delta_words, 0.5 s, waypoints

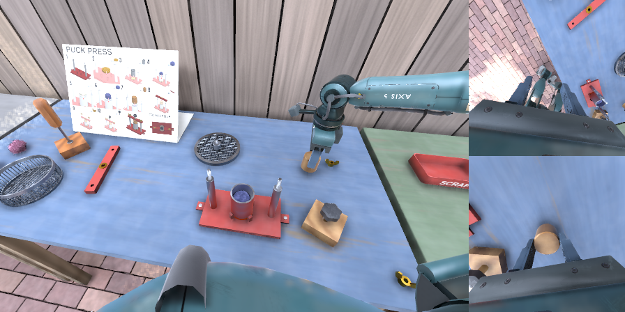R 231 422 416, 0 100 0, 32 0 95, 46. L -358 170 168, 1 100 -1, 76 0 65, 57. Base. Camera 1328, 0 71 71, 100 0 0

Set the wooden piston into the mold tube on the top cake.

R left 121 up 79 near 19 tipaway 0 close 6 L right 0 B500500500
